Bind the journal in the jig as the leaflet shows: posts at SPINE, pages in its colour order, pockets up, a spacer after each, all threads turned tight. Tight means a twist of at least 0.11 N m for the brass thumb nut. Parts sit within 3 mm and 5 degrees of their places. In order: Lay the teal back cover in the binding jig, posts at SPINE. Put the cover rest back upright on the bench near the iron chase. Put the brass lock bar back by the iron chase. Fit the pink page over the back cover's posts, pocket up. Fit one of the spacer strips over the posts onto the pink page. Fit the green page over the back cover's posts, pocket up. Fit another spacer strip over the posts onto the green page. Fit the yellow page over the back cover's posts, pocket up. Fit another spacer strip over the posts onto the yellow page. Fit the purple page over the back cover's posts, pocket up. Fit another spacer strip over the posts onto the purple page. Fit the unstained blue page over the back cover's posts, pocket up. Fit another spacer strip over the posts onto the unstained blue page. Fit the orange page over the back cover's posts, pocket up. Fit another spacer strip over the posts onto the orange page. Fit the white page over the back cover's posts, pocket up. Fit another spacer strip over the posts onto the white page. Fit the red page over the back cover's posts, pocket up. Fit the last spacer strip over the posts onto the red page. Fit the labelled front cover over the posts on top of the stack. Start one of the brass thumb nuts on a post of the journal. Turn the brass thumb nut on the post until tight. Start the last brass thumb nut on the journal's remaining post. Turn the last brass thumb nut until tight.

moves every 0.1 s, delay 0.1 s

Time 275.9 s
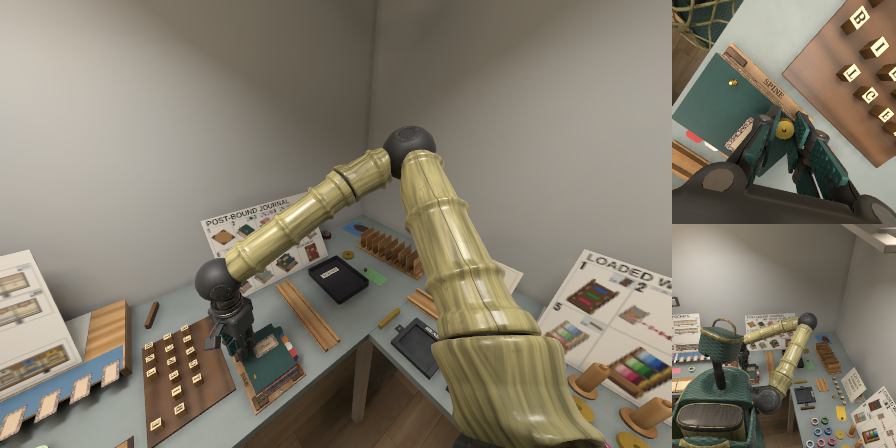C530 R440639336500600500419500558020e539526378 E471530

R500500499500522500500
R500499499500506500500
hold
hold
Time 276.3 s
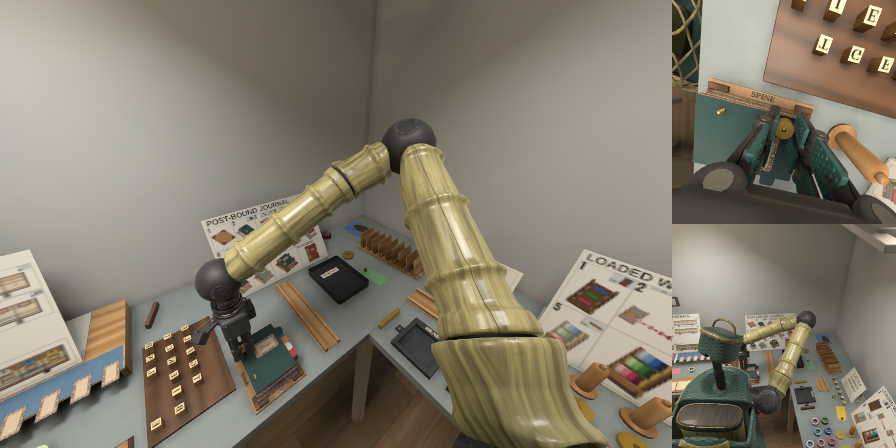C530 R440639336500600500439500579020e538524377 E471530

hold
hold
hold
R500499500500500500511
hold
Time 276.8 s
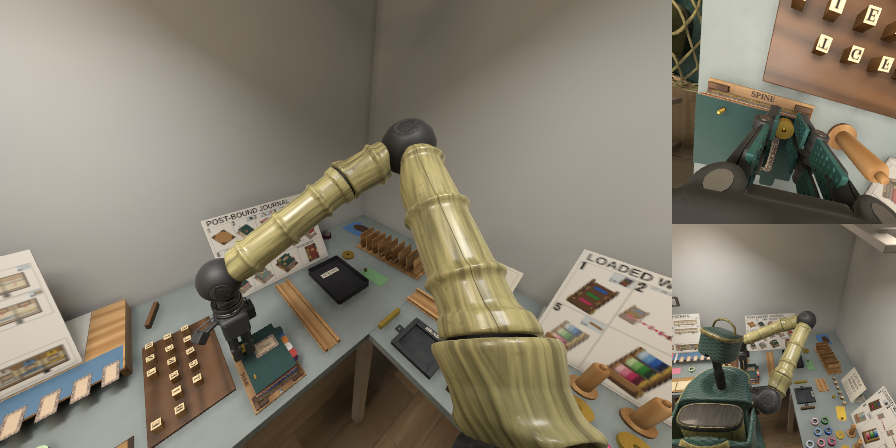C530 R440639336500600500439500579020e538524377 E471530

hold
R500500500
R500501500500497500500e501504502
R500500500500480500500e503509504
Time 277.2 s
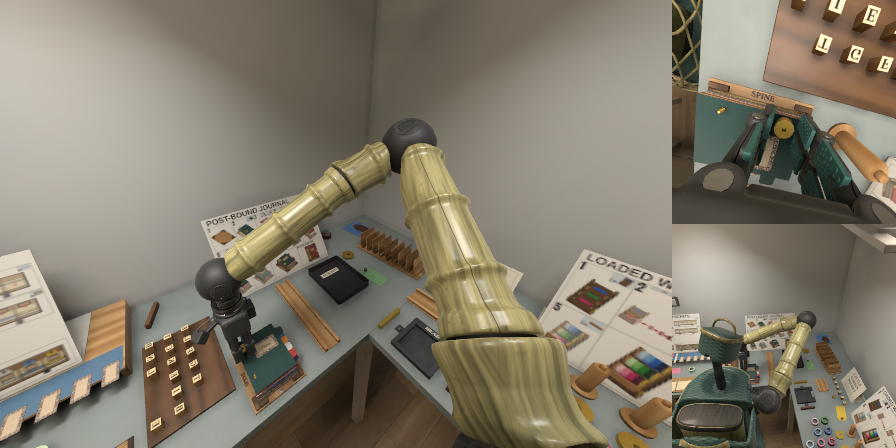C530 R440639336500600500438500579031e538524377 E471530

R500500500501461500500e505512506
R500500500501451500500e504513506
R500500499501448500500e504513506
R499500500501448500500e505513506
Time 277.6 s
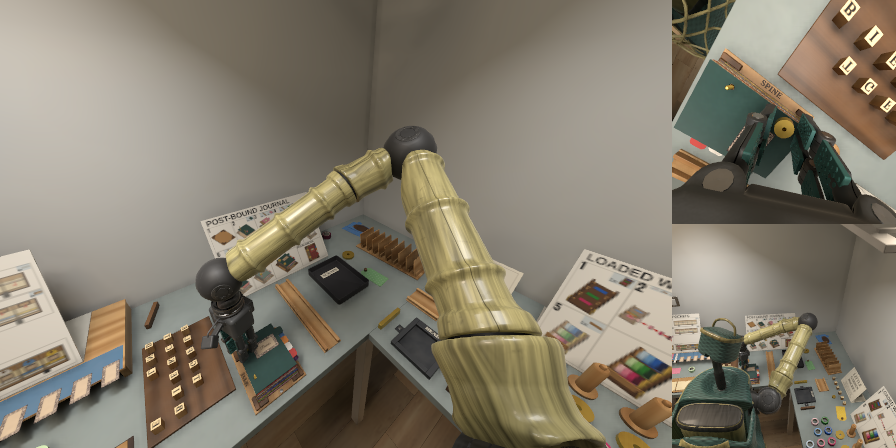C530 R440639336500600500405500533031e540530380 E471530

R500500500501448499500e503513505
R500500499501448499500
R499499499501448500500e502511504
R500500500501448500500e504513505
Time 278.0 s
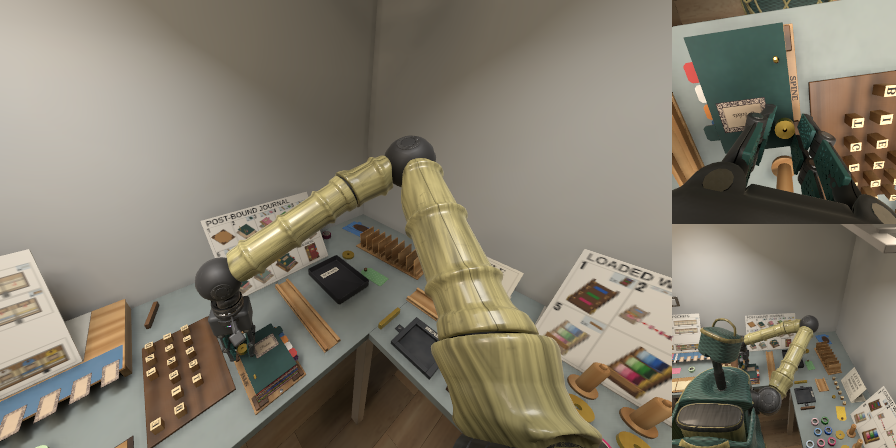C530 R439639336500600500410500456031e541534381 E471530

R501501500501449500500e503511504
R500500500501449500500e503510504
R499499499501449499500e502510504
R500500500501448499500
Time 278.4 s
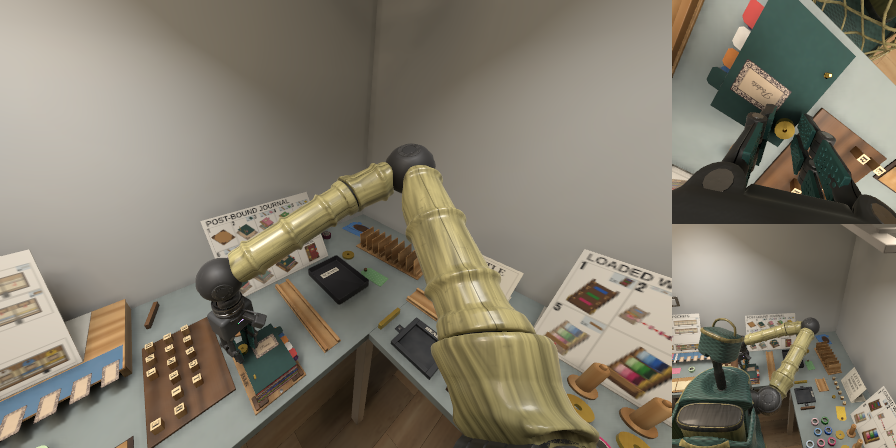C530 R440639336500600500466500406031e542540383 E471530

R500500500501448500500e503509503
R500500500501449500500
R500500500501449500500e502510503
R499500500501448500500e502511503
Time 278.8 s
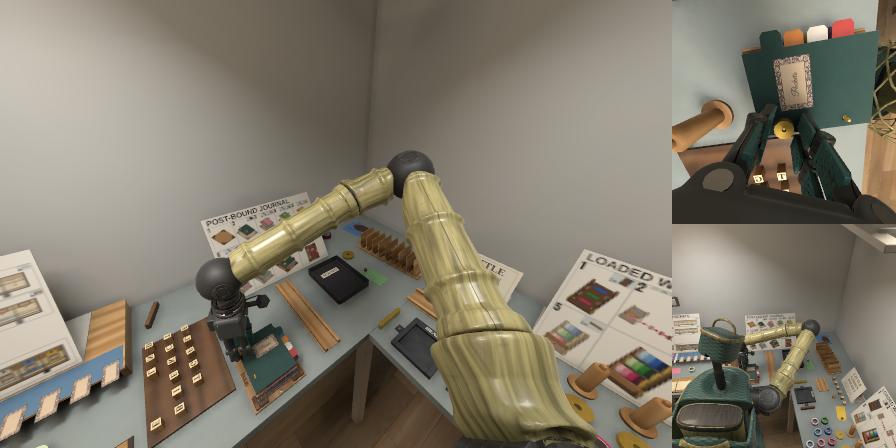C530 R440639336500600500541501409031e543543384 E471530

R500500500501447500500e503511503
R500500500501448499500
R500500499501449499500e500506502
R500500499501448500500e502508502
